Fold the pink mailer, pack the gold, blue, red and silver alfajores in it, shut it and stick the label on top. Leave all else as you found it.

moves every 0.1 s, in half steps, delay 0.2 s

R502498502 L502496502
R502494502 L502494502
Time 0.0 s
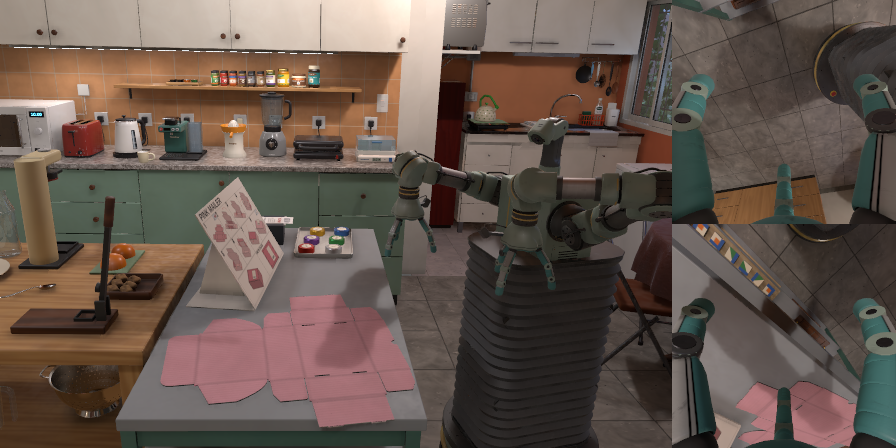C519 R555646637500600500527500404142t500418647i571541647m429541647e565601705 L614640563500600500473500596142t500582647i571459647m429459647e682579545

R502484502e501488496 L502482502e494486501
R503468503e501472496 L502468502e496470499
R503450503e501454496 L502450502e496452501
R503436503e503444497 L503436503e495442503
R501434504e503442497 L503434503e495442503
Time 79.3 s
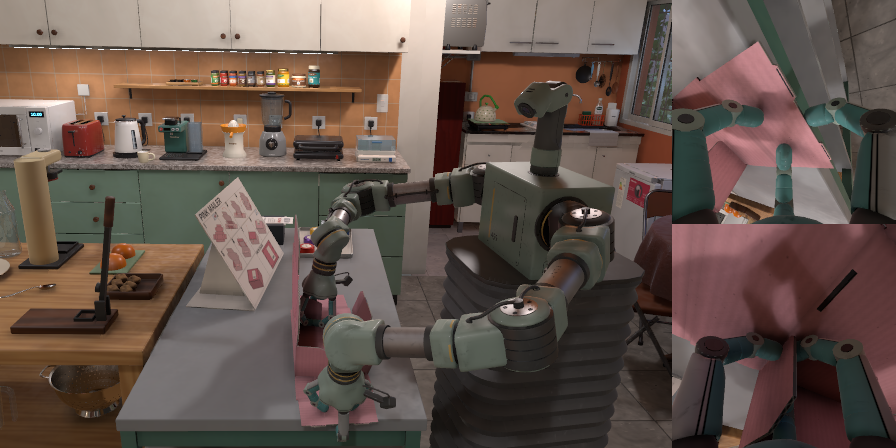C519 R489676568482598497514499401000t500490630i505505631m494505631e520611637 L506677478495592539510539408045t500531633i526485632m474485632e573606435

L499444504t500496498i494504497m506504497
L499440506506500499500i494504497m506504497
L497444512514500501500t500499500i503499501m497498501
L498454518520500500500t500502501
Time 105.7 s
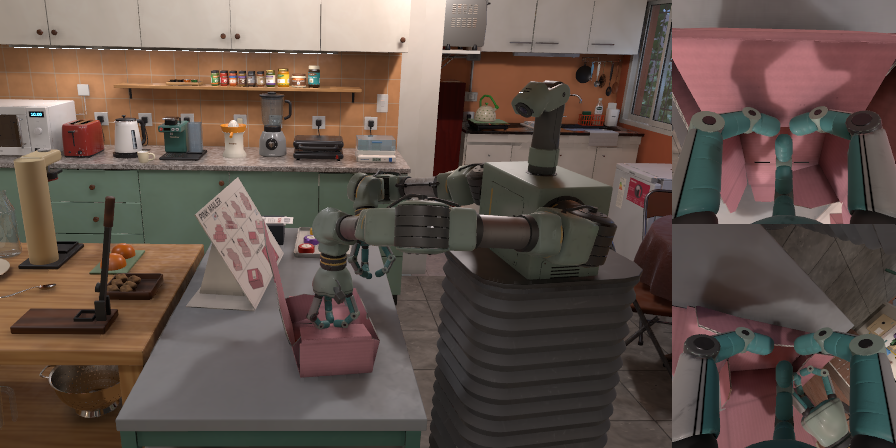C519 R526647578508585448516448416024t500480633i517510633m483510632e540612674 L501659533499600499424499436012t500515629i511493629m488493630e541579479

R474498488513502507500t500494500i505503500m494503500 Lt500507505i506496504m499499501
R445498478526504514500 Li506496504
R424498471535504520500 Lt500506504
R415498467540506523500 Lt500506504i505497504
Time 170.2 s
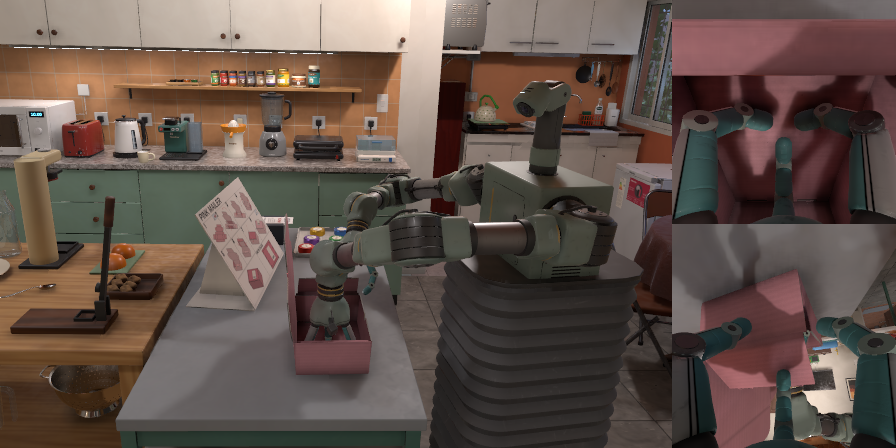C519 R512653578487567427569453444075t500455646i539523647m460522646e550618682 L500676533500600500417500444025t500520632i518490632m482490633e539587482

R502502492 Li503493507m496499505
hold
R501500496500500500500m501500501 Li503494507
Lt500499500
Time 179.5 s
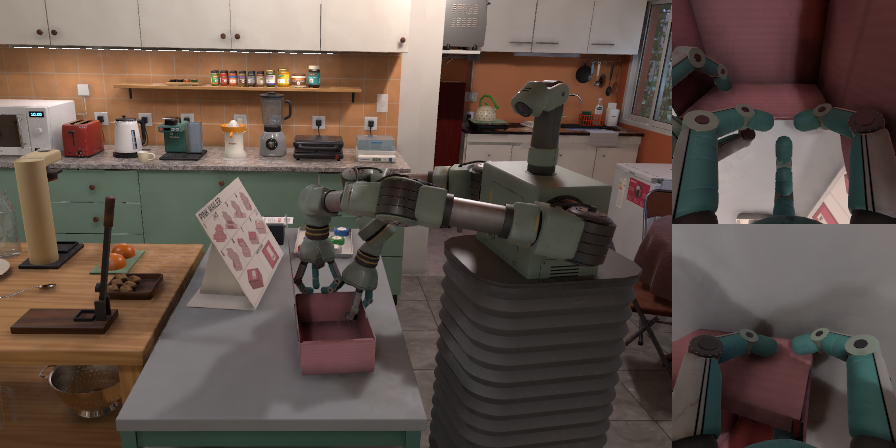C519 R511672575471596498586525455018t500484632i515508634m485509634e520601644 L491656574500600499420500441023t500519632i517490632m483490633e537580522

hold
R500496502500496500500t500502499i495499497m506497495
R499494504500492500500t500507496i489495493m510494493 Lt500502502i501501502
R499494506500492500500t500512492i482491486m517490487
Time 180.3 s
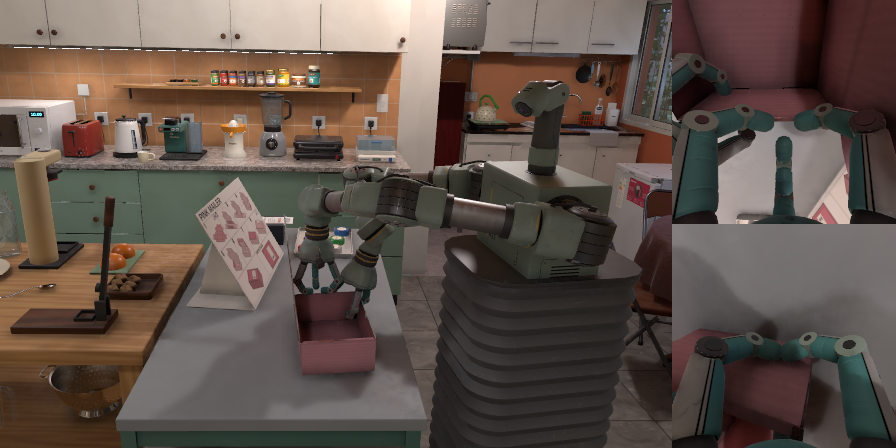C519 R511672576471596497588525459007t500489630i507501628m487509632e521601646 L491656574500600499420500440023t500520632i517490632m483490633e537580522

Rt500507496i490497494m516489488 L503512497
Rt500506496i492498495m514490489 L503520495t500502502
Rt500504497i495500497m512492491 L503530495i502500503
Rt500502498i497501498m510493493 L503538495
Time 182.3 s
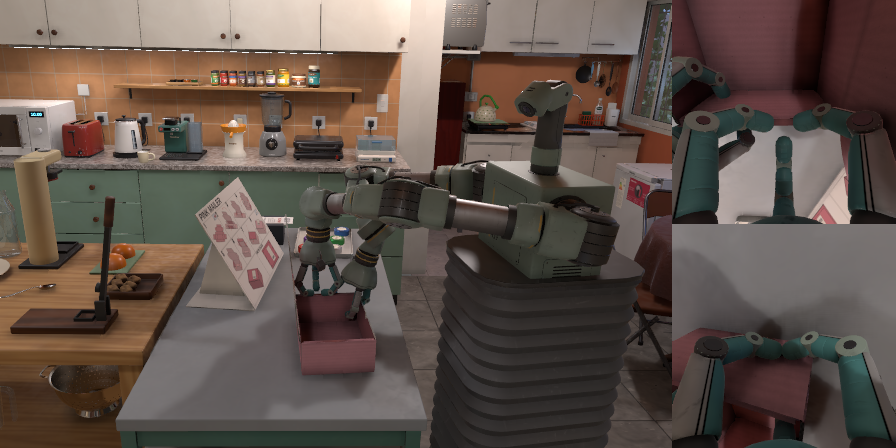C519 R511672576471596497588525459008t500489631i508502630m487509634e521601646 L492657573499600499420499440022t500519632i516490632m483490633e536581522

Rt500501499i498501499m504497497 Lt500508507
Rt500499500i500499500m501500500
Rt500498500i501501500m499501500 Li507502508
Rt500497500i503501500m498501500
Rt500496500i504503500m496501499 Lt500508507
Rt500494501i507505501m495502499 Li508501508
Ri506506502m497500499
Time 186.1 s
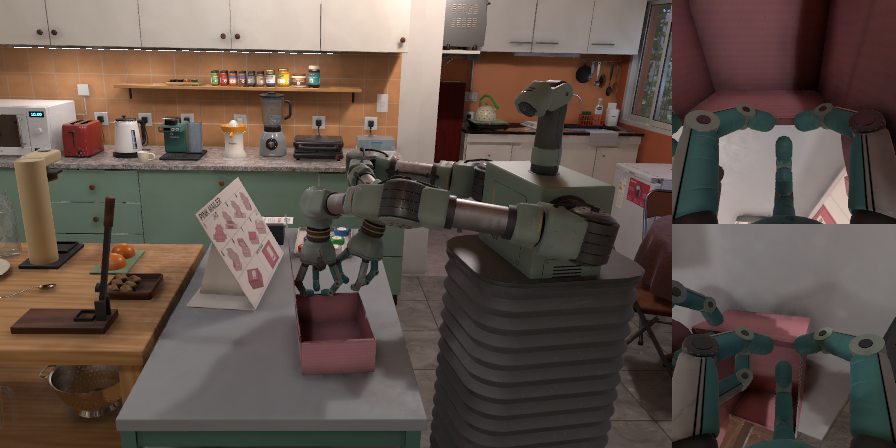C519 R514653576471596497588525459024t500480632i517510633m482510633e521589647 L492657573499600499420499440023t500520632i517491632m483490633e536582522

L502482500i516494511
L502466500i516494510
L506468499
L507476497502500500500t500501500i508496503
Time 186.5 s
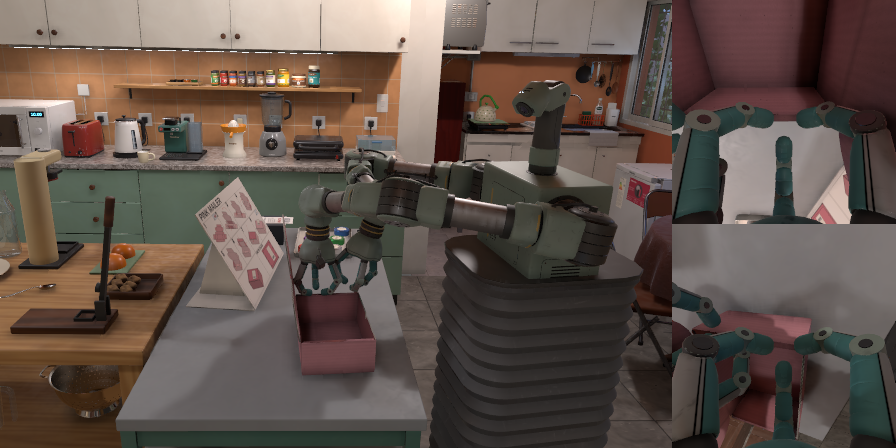C519 R513653576471596497588525459024t500480632i517510633m482510633e521589647 L491656574500600499420499440028t500524636i520490637m483490633e537580522

Lt500496497i491502494
Lt500495496i486504491
Lt500495497
hold
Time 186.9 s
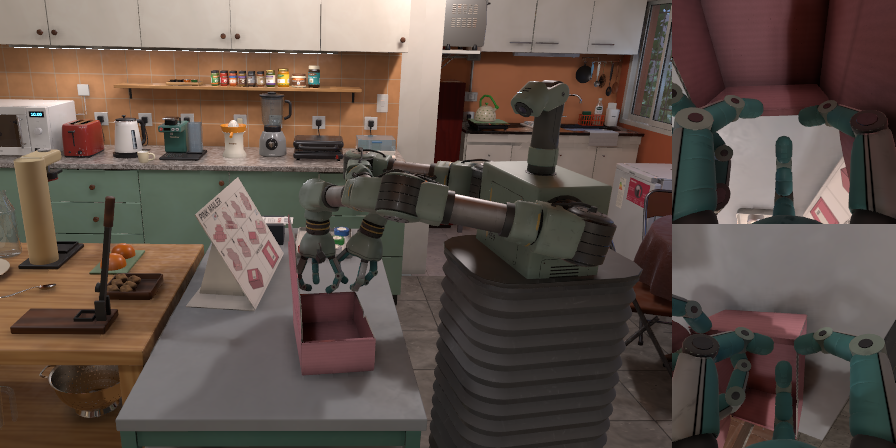C519 R514653576471596497588525459024t500480632i517510633m482510633e521589647 L492652574500600500420500440033t500524635i527487639m483490633e537578521

R506498499 L511490486500498500500i497501498
R514496501 L526472463500494500500
R520492500 L546462428500490500500
R522486501 L566464394500484500500
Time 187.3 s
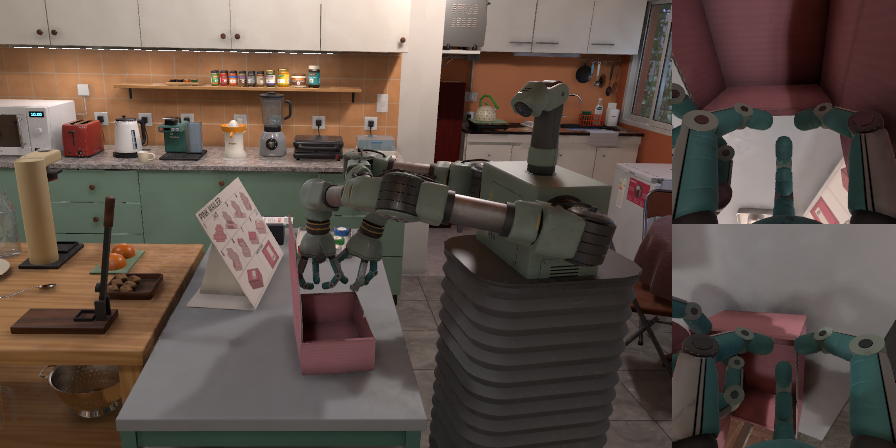C519 R514653577471596497588525459024t500480632i517510633m482510633e521589647 L492652573500600500420500439024t500520633i518489633m483490633e537577521

R515484497498510498500 L581476370500480500500
R499482494496532491500 L588482359500478500500
R485484493493552484500 L590486358500478498500
R479486493494564482500 L590486358500478498500
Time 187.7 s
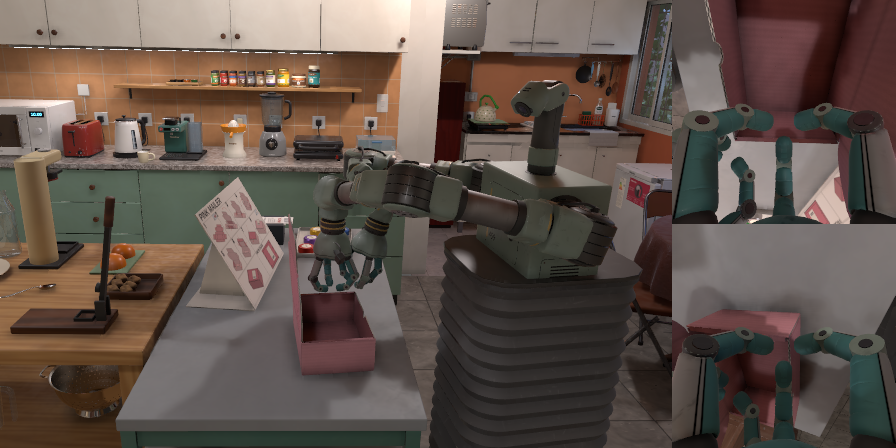C519 R516651577471596497587525458024t500480632i517510633m482510633e521588647 L501647559499600500425499434023t500520633i517490633m483490633e538569502

R477486493492568480500 L590486358500478498500
R477486493492568482500 L590486358500478498500
R479486493492568480500 L590486358500476498500
R479486493492568480500 L590486358498476498500e592484369
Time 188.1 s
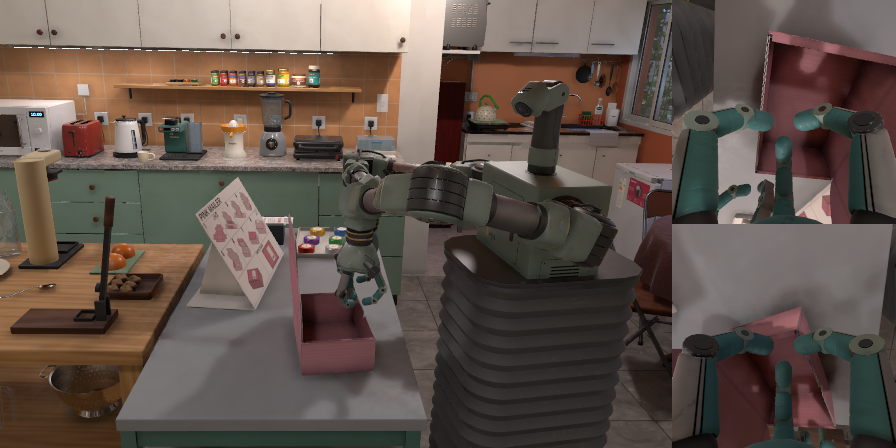C519 R513649576482598501568514427024t500480632i517510633m482510633e520589645 L517644533499600500435500424023t500520633i517490633m483490633e546563476

R477486493492568480500 L590486358498476498500
R477486495492568482500 L590486360498478498500
R480488496493556484500 L590486360498478498500
R488492497496534491500 L589486362498478500500
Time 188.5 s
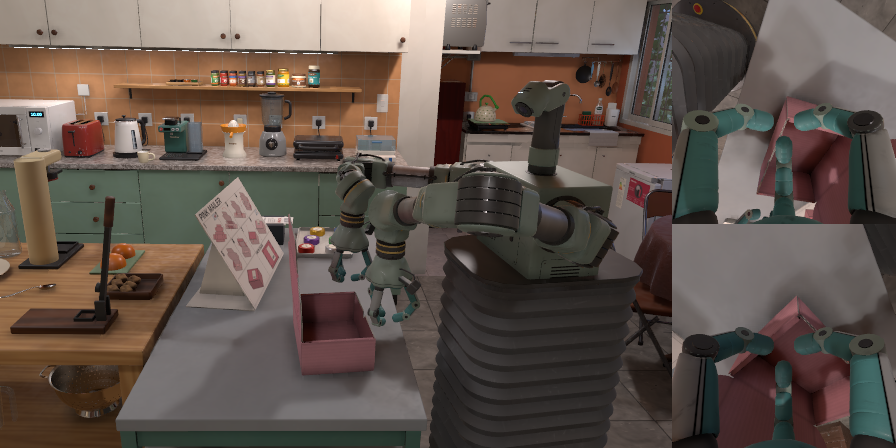C519 R509647574494600502535503406024t500480632i517510633m482510633e520592643 L532642509499600500447500415023t500520633i517490633m483490633e561561452

L589486362500478500500
L589486362500478500500
L574488385500482498500e634546429
L546492430
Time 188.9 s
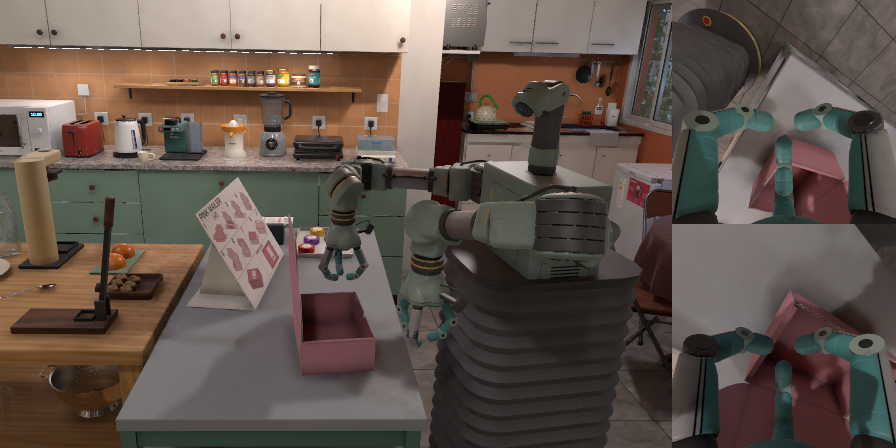C519 R507646574500600500516500401024t500480632i517510633m482510633e520594643 L545640488499600500456500410023t500520633i517490633m483490633e585563433

R502498502 L520496472
hold
hold
hold
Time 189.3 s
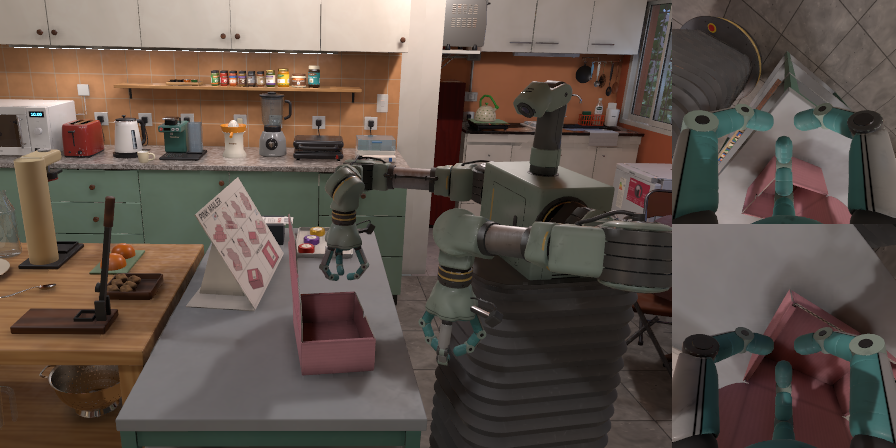C519 R507646574500600500516500401024t500480632i517510633m482510633e520594643 L554639473500600501464501407023t500520633i517490633m483490633e603569423

hold
hold
R506496501
R507494504 L502496502
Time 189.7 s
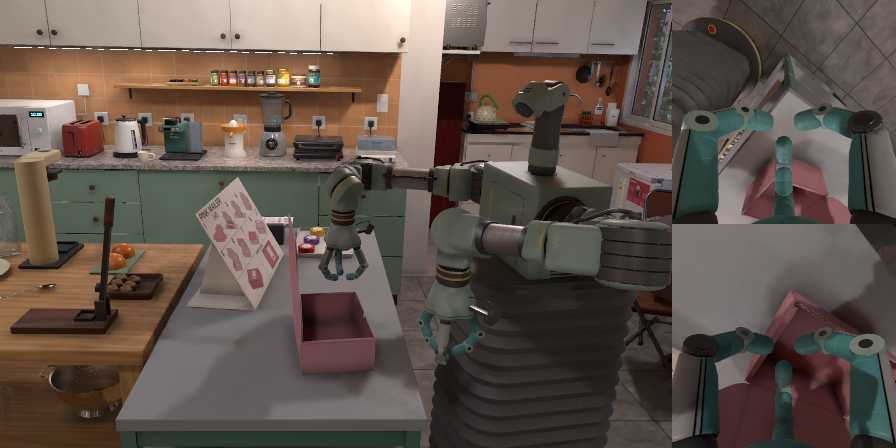C519 R507646574500600500516500401024t500480632i517510633m482510633e520594643 L554639473500600501464501407023t500520633i517490633m483490633e603569423

L501496504
hold
hold
hold
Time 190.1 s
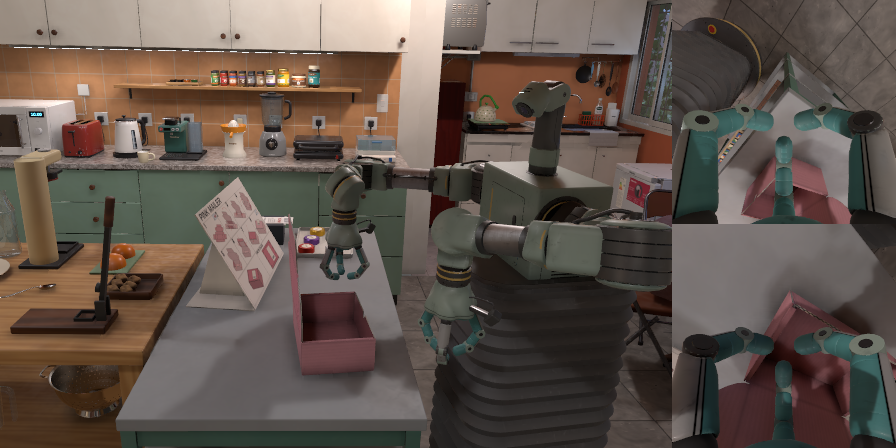C519 R508645574500600500516500401024t500480632i517510633m482510633e520594643 L554639473500600501464501407023t500520633i517490633m483490633e603569423

hold
Rt500496504i503502504m497502504
Rt500482512i517510513m483510513
Rt500462516i537521516m464521516
Rt500448510i545526510m455526510
Ri538522501m462523501
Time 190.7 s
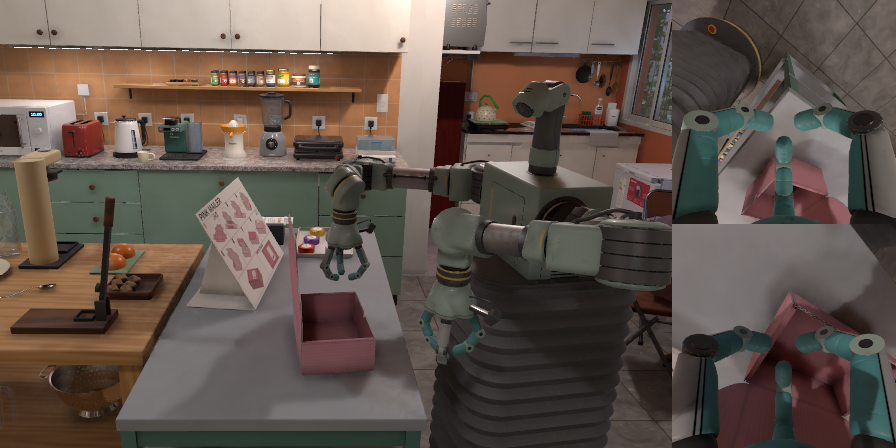C519 R508645574500600500516500401034t500475637i521512638m478512637e520594643 L554639473500600501464501407023t500520633i517490633m483490633e603568423

Rt500473498i522513497m477513497
Rm490506498
hold
hold
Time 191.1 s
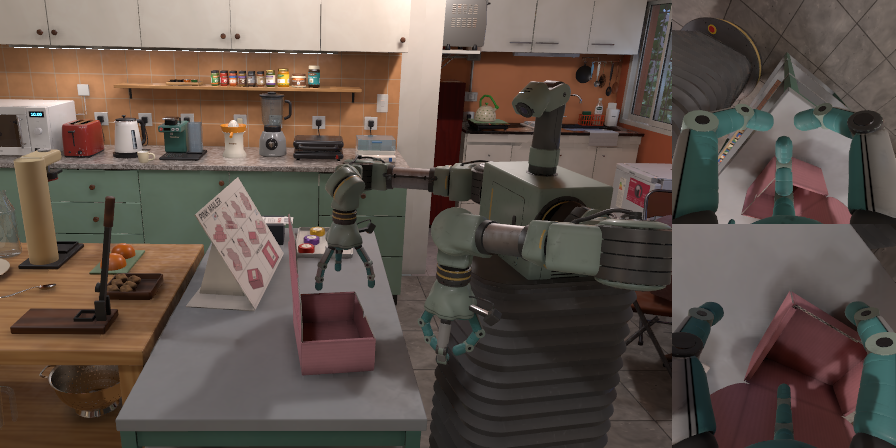C519 R508645574500600500516500401139t500423648i568539647m432539647e520594643 L554639473500600501464501407023t500520633i517490633m483490633e603568423

B497495504
B491483512
L505494505498500502500 B484468522
B478458528
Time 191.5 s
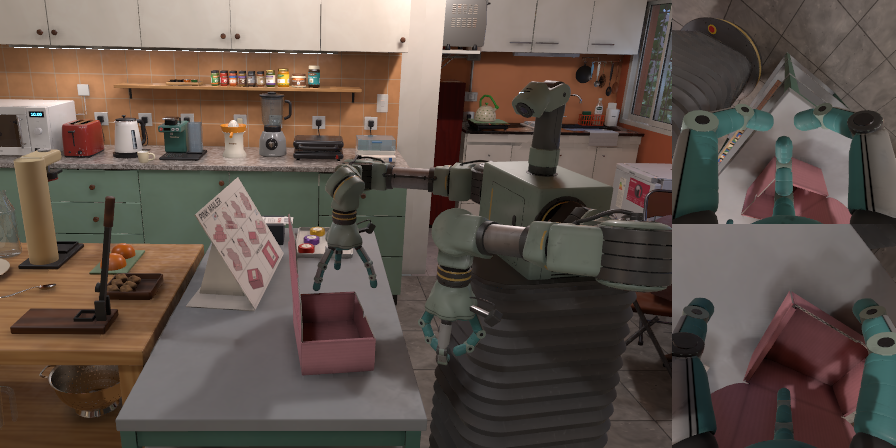C519 R508646574500600500517500401142t500417647i571541647m429541647e520594643 L555640473500600501464501407023t500520633i517490633m483490633e603568424

B477455530
B480461526
B486473519
B493488509
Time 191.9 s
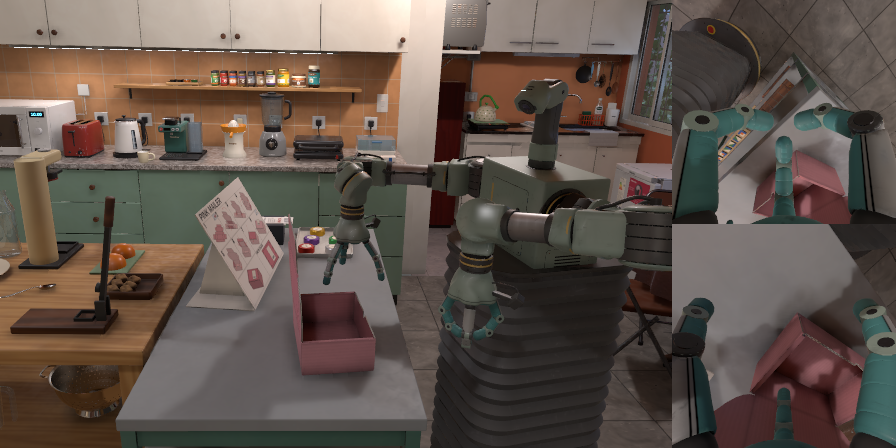C519 R514645585500600499524499403142t500418647i571541647m429541647e519594653 L569638489499600499472499404023t500520633i517490633m483490633e618568439

hold
hold
hold
hold
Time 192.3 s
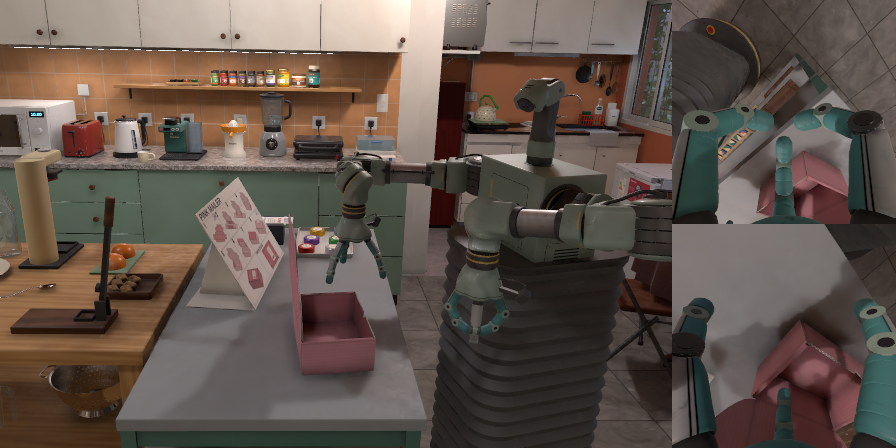C519 R514646585500600500527500404142t500418647i571541647m429541647e518594655 L571639490500600500474500403023t500520633i517490633m483490633e625569447

hold
hold
hold
hold
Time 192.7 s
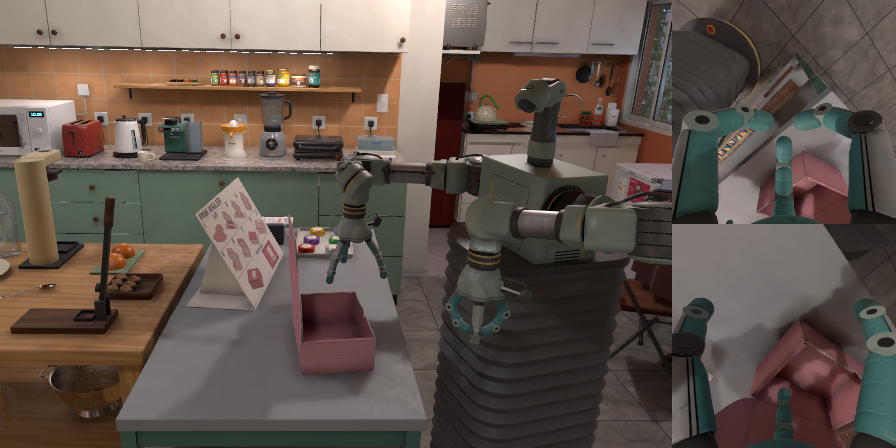C519 R514645586500600500527500404142t500418647i571541647m429541647e518594656 L572639491500600500474499403023t500520633i517490633m483490633e625568446

hold
hold
hold
R503498513t500501500i499500500m501500500
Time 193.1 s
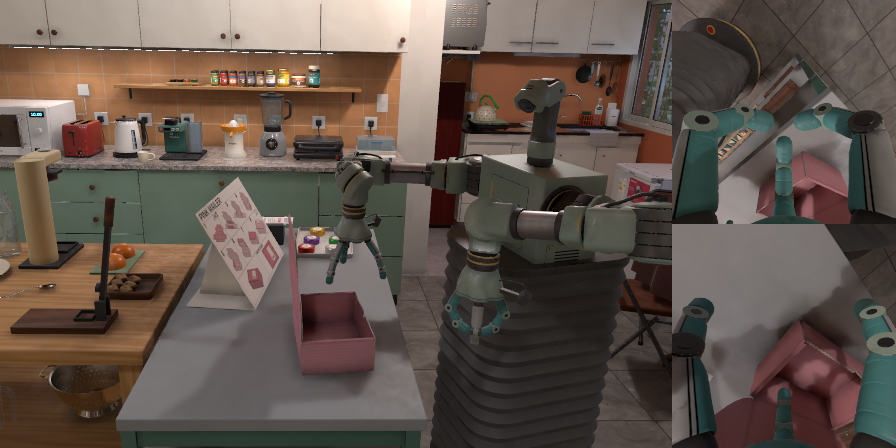C519 R514645586500600500527500404142t500418647i571541647m429541647e518594656 L571639491500600500474500403023t500520633i517490633m483490633e625568447

R500498557500502500500t500510500i492495500m508495500
R497500608500506500500t500512500i490494500m510494500
R496500649500516500500t500511500i490494500m509495500
R497500665500524500500t500508499i491495499m509495499
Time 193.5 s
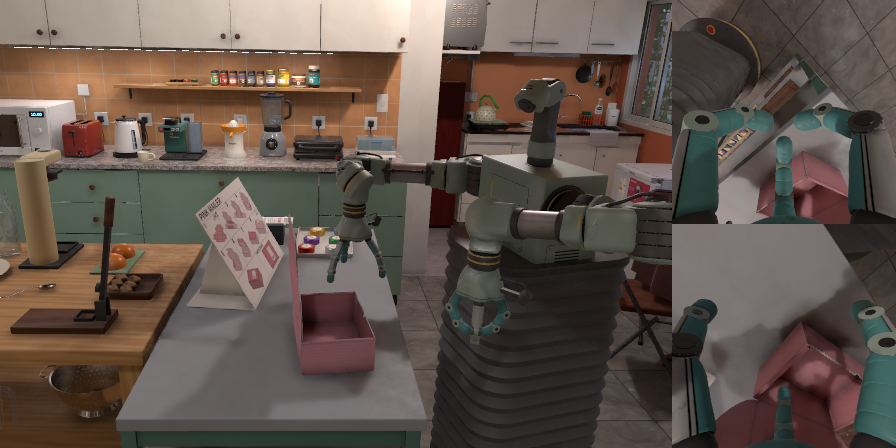C519 R514645590500600500526500404137t500423647i566538647m434538647e519594658 L571639491500600500474500403023t500520633i517490633m483490633e625568446

R498500667500530500500t500506500i490495500m509495500
R497498667500532500500t500505500i490494500m509495500
R497500665500534500500t500506500i496497500m510494500
R497500665500536500500t500507500i496497500m503498500
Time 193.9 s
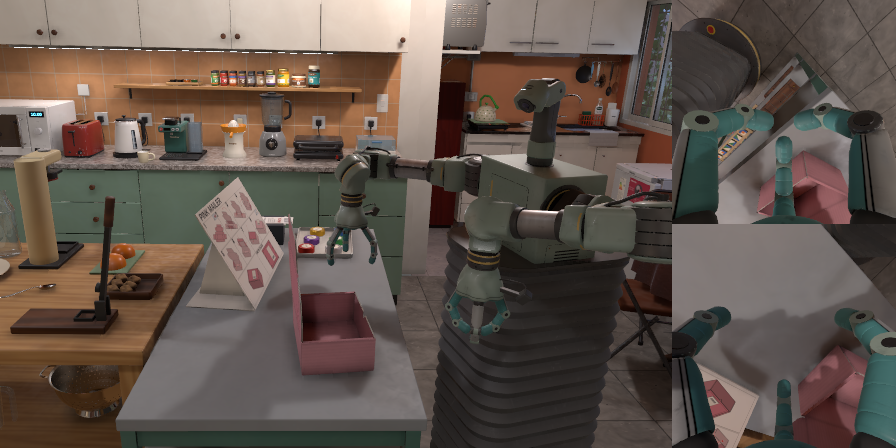C519 R513646613500600500515500401114t500434647i555532647m444532647e528594682 L571639491500600500474500403023t500520633i517490633m483490633e625568446

R497500663500536498500t500508500i496498500m503498500
R497498663502536498500t500501500i498499500
R497498665502536500500t500504500i488494499m513493499
R497500665502536500500t500500499i499499500m502499500
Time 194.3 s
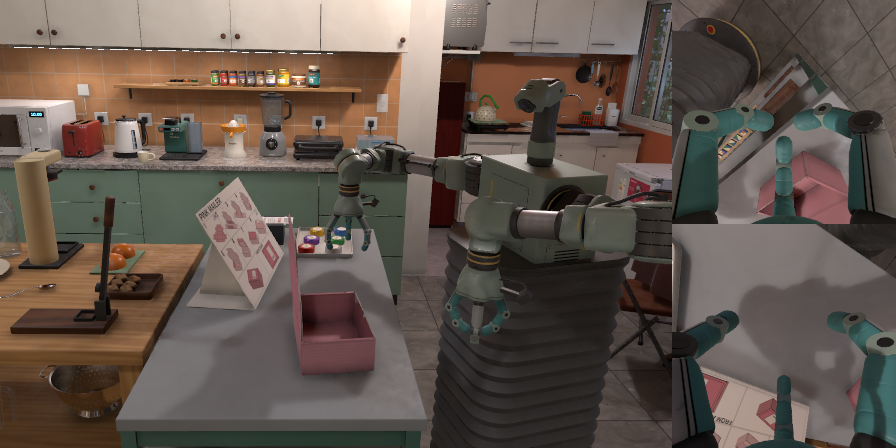C519 R512646644500600499493499400097t500442647i548528647m451528647e545594703 L571639491500600500474500403023t500520633i517490633m483490633e625568446

R497500665500536500500t500504500
R499500664500534500500
R499500664502534500500
R497498663502534500500t500501500
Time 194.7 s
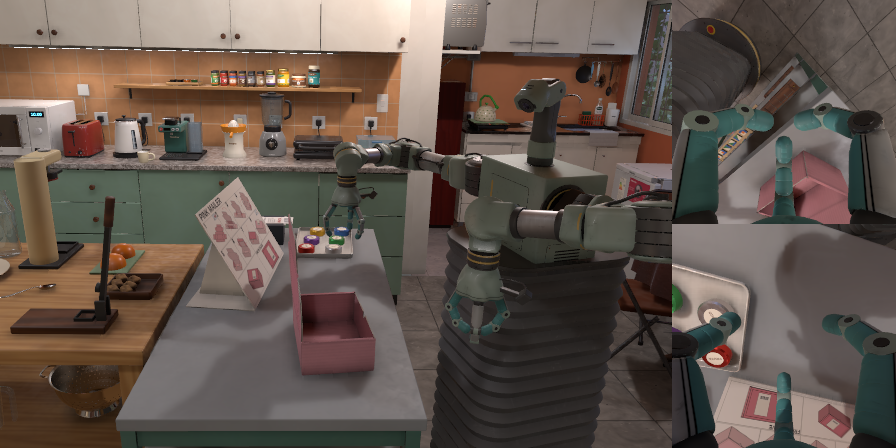C519 R511646672500600499472499404091t500444647i545526647m455526647e562593717 L571639491500600500474500403023t500520633i517490633m483490633e625568446

R497498663502536500500
R497498663502536500500
R499500664502536500500
R498500661502534500500
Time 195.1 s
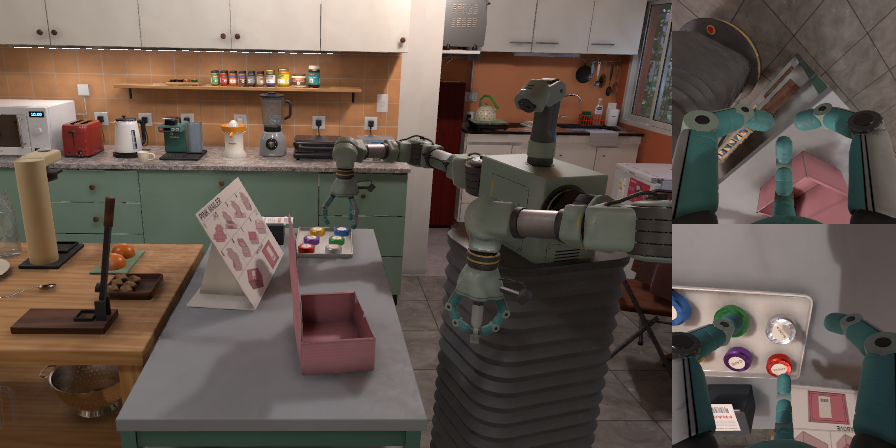C519 R510647699500600499453499412092t500446647i547526647m453527647e575592723 L571639491500600500474500403023t500520633i517490633m483490633e625568447

R498502651502530500500
R499506637502524500500
R498518622
R499526610
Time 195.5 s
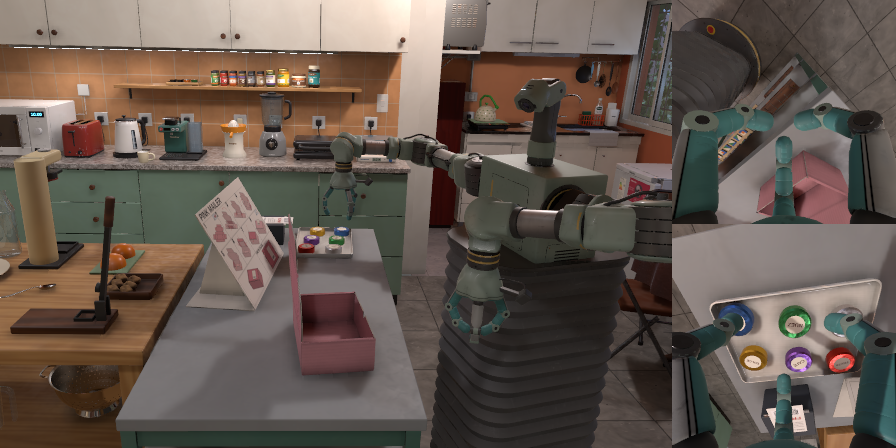C519 R509647726500600499437499422092t500446647i547526647m453527647e580591724 L571639491500600500474500403023t500520633i517490633m483490633e625568447

R500522576
R502512539
hold
hold
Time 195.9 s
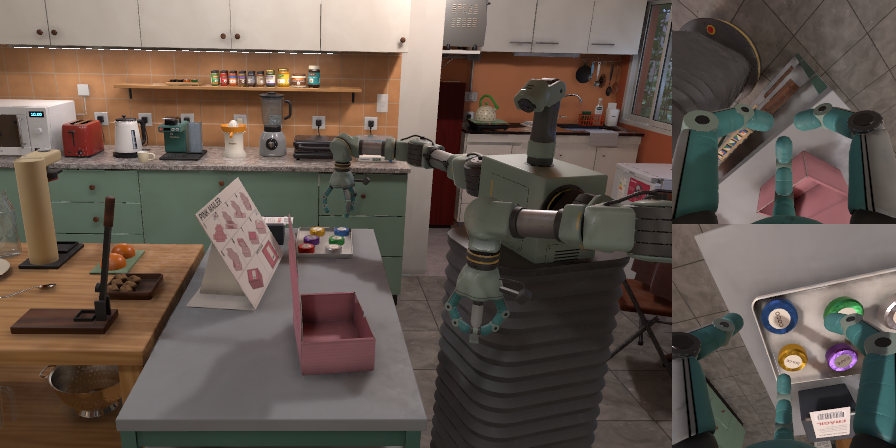C519 R509652743500600499434500425092t500446647i547526647m453527647e576592723 L571639491500600500474500403023t500520633i517490633m483490633e625568447

hold
hold
hold
hold
R499496496
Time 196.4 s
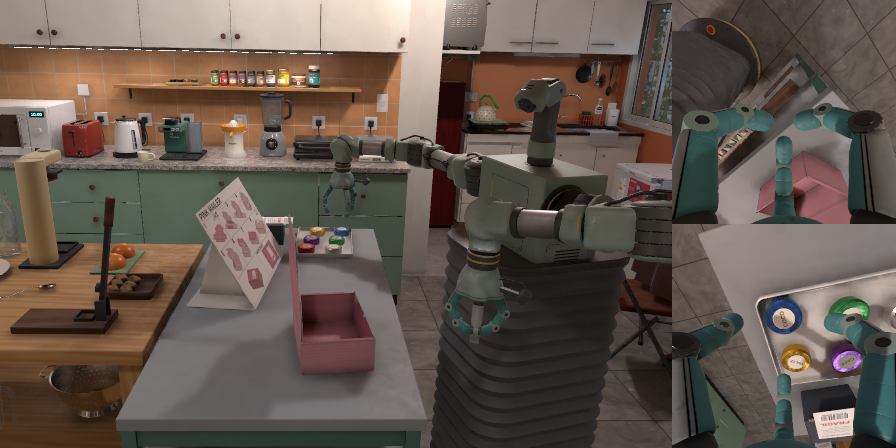C519 R509652744500600500434500425092t500446647i547526647m453527647e576592723 L571639491500600500474500403023t500520633i517490633m483490633e625568446

hold
hold
hold
hold
R506530499t500504500i496498500m504498500
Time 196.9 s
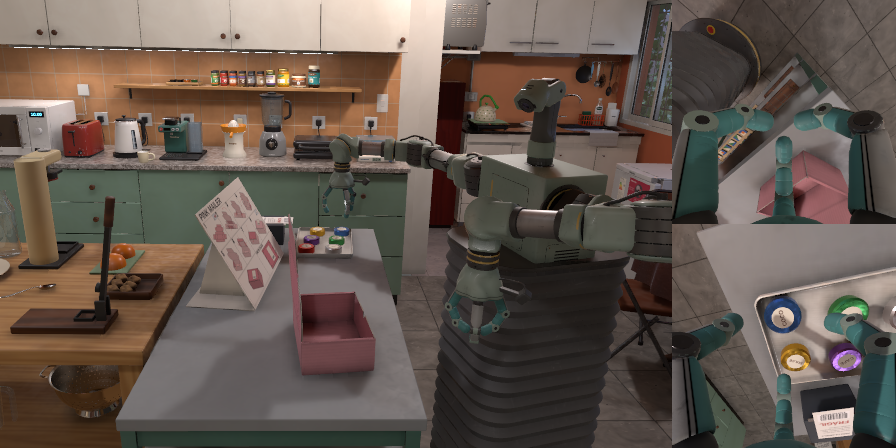C519 R508652744500600500434500425092t500446647i547526647m453527647e576592723 L571639491500600500474500403023t500520633i517490633m483490633e625568447

R510560502
R510584502t500504500i496498500
R508586502t500505500i496498500m504498500
R504574499i496498500m504498500
R502558498t500505500i496498500m504497500
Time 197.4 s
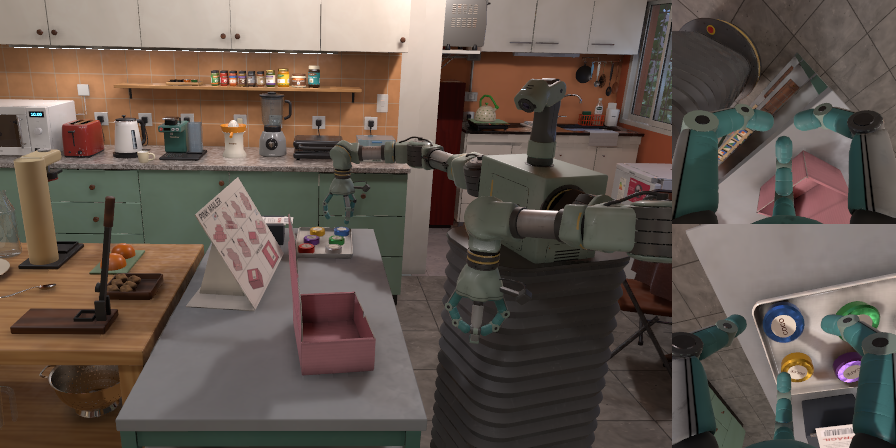C519 R509658744500600500434500425085t500449647i544525647m456525647e576593723 L571639491500600500474500403023t500520633i517490633m483490633e625568447

R502534498t500505500i496498500m504497500
Rt500505500i496498500m504497500
R500518498498500502500i496497500m505497500
Rt500504501i496497500m505497500
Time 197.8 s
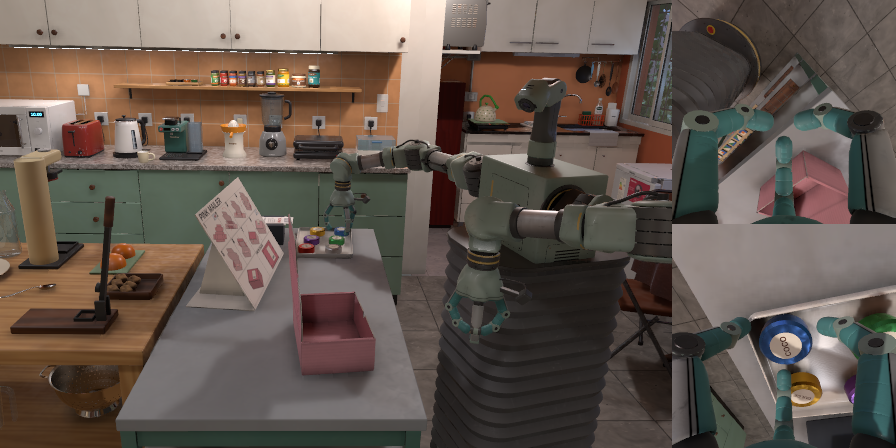C519 R509669744500600501434501425075t500454646i539523647m461523647e574595723 L571639491500600500474500403023t500520633i517490633m483490633e625568447

Rt500504501i496497500m505497500
Rt500499501i495498500m505497500
Rt500499501i495498500m505497500
R501516496i495498500m505497500
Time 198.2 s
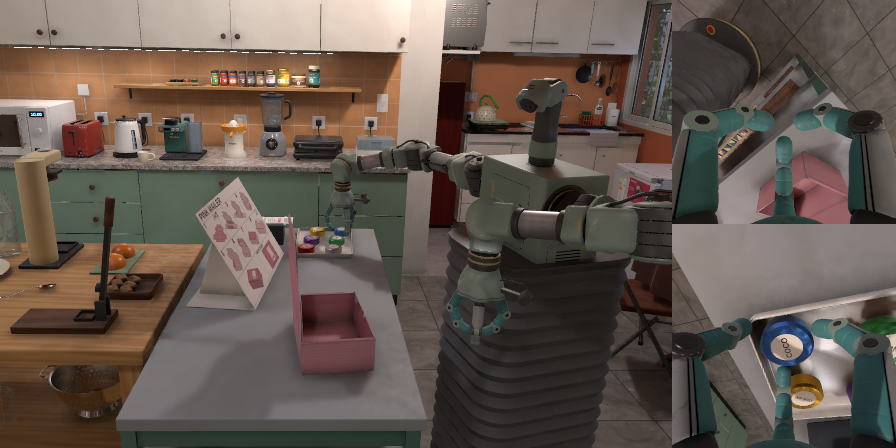C519 R509669744501600503434503425067t500456646i535520647m466519647e574595722 L572639491500600500474500403023t500520633i517490633m483490633e625568447

Rt500501501i498499499m503499499
Rt500507500i493496498m508496497
Rt500513499i486492495m515492494
R502512498t500518497i481489493m519490492
